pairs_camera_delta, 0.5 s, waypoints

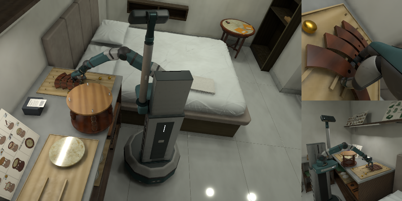R -628 -160 1816, -9 61 79, -99 -16 1, 20, tips 15 22 124, 14 71 125, 7 43 70. Base. Camera 2048, 11 -70 -71

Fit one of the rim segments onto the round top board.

position x=+2 y=-6 z=-6 rotation rx=+0.0 ry=+0.0 rz=+0.0 grip=-14 thumb thumb_x=+2 thumb_y=+29 thumb_z=-9 index index_x=+5 index_y=-30 index_z=-10 middle middle_x=+0 middle_y=+0 middle_z=-6
